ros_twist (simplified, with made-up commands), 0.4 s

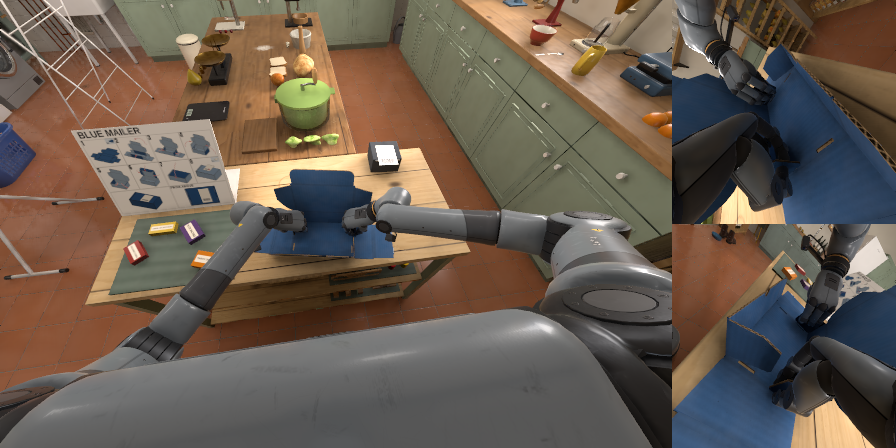R 490 -125 803, 12 -4 -99, 25 97 -1, 1, tips 17 34 124, 24 51 124, 6 53 126, -13 55 122. L 530 74 803, 36 0 -93, 2 100 0, 0, tips 15 -33 107, 24 -46 108, 6 -47 67, -14 -43 56. Head -8 59. Camera 117 -9 1493, 51 -7 -86, -14 -99 0

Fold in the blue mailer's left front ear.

right_twist: {linear: {x: 0.001, y: 0.000, z: -0.006}, angular: {x: 0.00, y: 0.00, z: 0.00}}
right_gripper: {position: 0.000}
right_thumb: {thumb_x: 0.015, thumb_y: 0.091, thumb_z: -0.053}
right_index: {index_x: -0.004, index_y: -0.056, index_z: -0.030}
right_middle: {middle_x: 0.000, middle_y: -0.026, middle_z: -0.018}
right_ring: {ring_x: -0.002, ring_y: -0.006, ring_z: -0.005}
left_twist: {linear: {x: 0.000, y: 0.000, z: 0.000}, angular: {x: 0.00, y: 0.00, z: 0.00}}
left_gripper: {position: 0.000}
left_thumb: {thumb_x: -0.003, thumb_y: 0.012, thumb_z: 0.012}
left_index: {index_x: 0.000, index_y: -0.012, index_z: 0.015}
left_middle: {middle_x: 0.000, middle_y: 0.000, middle_z: 0.000}
left_ring: {ring_x: 0.000, ring_y: 0.000, ring_z: 0.000}
head: {pan: 0.00, tilt: 0.00}
